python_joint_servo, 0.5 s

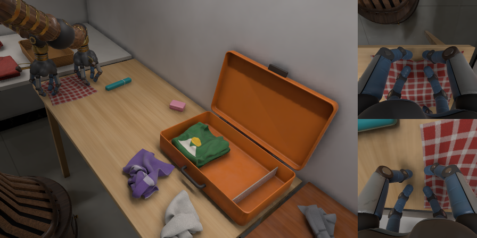R joints -24 50 -67 43 43 -73 -70, 612 277 24, 8 0 -100, -71 70 -6, 46, tips 0 -29 179, 37 -2 182, -2 37 182, -29 0 179. L joints 80 58 -135 118 42 -76 14, 373 273 23, -8 0 -100, -71 70 5, 45, tips 0 29 178, 29 0 179, 2 -36 182, -36 2 182. Torso joints 499. Base. Camera 100 -1089 850, 53 59 -61, 78 -62 8
right.servo_j([-0.411, 0.875, -1.168, 0.754, 0.742, -1.268, -1.215])
right.gripper.move(0.046)
right.move_thumb(0.000, -0.029, 0.179)
right.move_index(0.037, -0.002, 0.182)
right.move_middle(-0.002, 0.037, 0.182)
right.move_ring(-0.029, 0.000, 0.179)
left.servo_j([1.390, 1.009, -2.357, 2.056, 0.741, -1.322, 0.248])
left.gripper.move(0.045)
left.move_thumb(0.000, 0.029, 0.178)
left.move_index(0.029, 0.000, 0.179)
left.move_middle(0.002, -0.036, 0.182)
left.move_ring(-0.036, 0.002, 0.182)
torso.move(0.499)
base.move(0.000, 0.000, 0.000)

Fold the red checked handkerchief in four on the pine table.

right.servo_j([-0.384, 0.872, -1.174, 0.814, 0.729, -1.305, -1.196])
right.gripper.move(0.061)
right.move_thumb(0.000, -0.043, 0.179)
right.move_index(0.043, 0.000, 0.179)
right.move_middle(0.000, 0.042, 0.179)
right.move_ring(-0.042, 0.000, 0.179)
left.servo_j([1.392, 1.022, -2.346, 2.088, 0.754, -1.346, 0.258])
left.gripper.move(0.062)
left.move_thumb(0.000, 0.042, 0.179)
left.move_index(0.043, 0.000, 0.179)
left.move_middle(0.000, -0.043, 0.178)
left.move_ring(-0.043, 0.000, 0.179)
